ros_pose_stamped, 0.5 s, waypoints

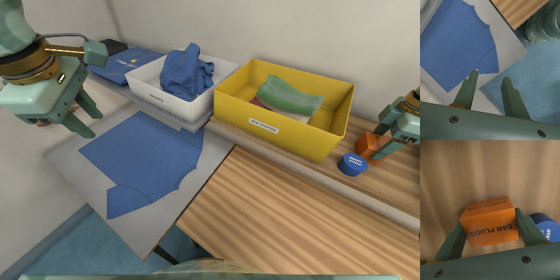R 389 -455 481, 0 0 -100, -88 47 0, 69. L 340 234 607, 21 1 -98, -98 0 -21, 36. Base. Head 0 48. Camera 98 0 826, 67 0 -74, 0 -100 0
right_pose: {position: {x: 0.3888, y: -0.4545, z: 0.4807}, orientation: {x: -0.515, y: 0.857, z: 0.000, w: 0.002}}
right_gripper: {position: 0.0686}
left_pose: {position: {x: 0.3401, y: 0.2343, z: 0.6074}, orientation: {x: -0.704, y: 0.703, z: -0.072, w: 0.077}}
left_gripper: {position: 0.0364}
base: {forward: 0.0000, left: 0.0000, turn_left: 0.000}
head: {pan: 0.000, tilt: 0.836}

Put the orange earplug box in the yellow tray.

right_pose: {position: {x: 0.3883, y: -0.4538, z: 0.5117}, orientation: {x: -0.515, y: 0.857, z: -0.005, w: 0.003}}
right_gripper: {position: 0.0670}
left_pose: {position: {x: 0.3402, y: 0.2344, z: 0.6073}, orientation: {x: -0.704, y: 0.703, z: -0.072, w: 0.077}}
